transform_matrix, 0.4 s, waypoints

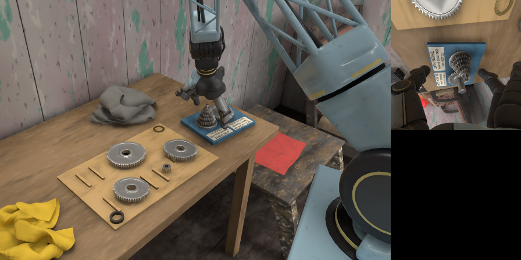R 550 -499 853, 3 -31 -95, 91 -38 15, 114, tips 0 -73 177, 30 124 158, 0 64 179, -30 123 158. Camera 170 457 1483, 33 -75 -57, -90 -44 5
matrix: 0.413 0.910 0.028 0.550 0.869 -0.384 -0.313 -0.499 -0.274 0.154 -0.949 0.853; gripper: 0.114; thumb: 0.000 -0.073 0.177; index: 0.030 0.124 0.158; middle: 0.000 0.064 0.179; ring: -0.030 0.123 0.158

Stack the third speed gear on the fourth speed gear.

matrix: 0.505 0.784 0.362 0.576 0.792 -0.253 -0.556 -0.337 -0.344 0.567 -0.748 0.862; gripper: 0.119; index: 0.030 0.125 0.157; middle: 0.000 0.070 0.179; ring: -0.030 0.125 0.156
